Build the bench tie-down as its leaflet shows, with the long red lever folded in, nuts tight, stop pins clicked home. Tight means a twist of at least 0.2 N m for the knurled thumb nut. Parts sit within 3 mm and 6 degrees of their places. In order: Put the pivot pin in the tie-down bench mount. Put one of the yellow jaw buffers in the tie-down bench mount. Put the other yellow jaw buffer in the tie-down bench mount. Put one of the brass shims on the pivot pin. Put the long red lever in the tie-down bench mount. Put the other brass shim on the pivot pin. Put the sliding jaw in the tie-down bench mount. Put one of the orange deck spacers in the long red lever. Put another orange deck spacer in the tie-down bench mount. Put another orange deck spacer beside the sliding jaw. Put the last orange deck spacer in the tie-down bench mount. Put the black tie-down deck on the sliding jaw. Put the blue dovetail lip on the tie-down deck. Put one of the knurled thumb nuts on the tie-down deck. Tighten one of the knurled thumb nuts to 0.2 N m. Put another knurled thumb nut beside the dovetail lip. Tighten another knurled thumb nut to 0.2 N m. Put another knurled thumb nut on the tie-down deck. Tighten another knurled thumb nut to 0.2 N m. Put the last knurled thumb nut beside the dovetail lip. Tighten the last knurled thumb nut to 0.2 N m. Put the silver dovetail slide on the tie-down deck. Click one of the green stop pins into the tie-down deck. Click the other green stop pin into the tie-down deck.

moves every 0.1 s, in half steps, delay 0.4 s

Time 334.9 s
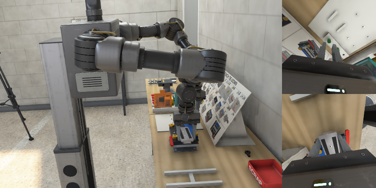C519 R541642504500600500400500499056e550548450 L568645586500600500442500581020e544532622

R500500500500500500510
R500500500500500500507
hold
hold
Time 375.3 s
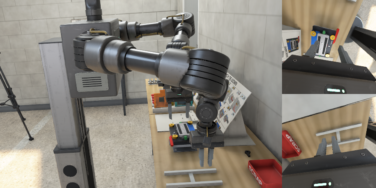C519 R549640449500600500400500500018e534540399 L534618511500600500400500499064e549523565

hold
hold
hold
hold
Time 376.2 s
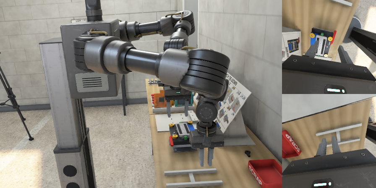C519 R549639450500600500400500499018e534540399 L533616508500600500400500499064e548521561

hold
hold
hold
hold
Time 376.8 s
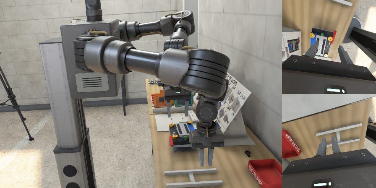C519 R549639450500600500400500499018e534540399 L533616508500600500400500499064e548521561

done
